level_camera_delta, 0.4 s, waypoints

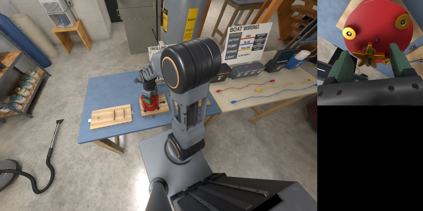R -55 564 416, -1 100 -1, 41 1 91, 67. Base. Head -22 58. Camera 1536, 0 85 53, 100 0 0

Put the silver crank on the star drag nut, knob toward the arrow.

R503467501500498500500 B500500500
